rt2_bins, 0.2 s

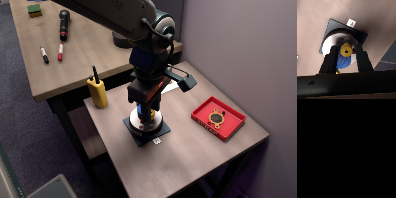R 507 -133 100, 0 1 -100, -96 -28 0, 30. Base. Camera 281 -396 511, 44 53 -73, 75 -66 -2

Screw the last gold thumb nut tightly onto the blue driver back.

0 128 128 128 128 128 52 248 128 128 128
